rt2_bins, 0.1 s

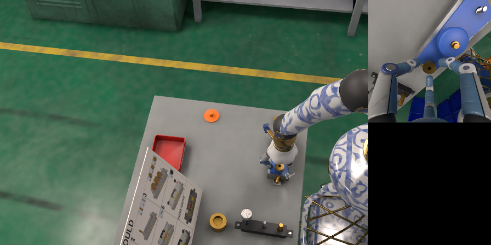R 378 48 79, -1 -1 -100, -99 -16 1, 42, tips 0 -29 146, 25 15 146, -25 14 146. Base. Camera 417 793 1558, 17 -50 -85, -98 -19 -9

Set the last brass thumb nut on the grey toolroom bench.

0 129 128 126 128 127 109 178 128 128 128 128 128 128 128 128 128 128 128 128
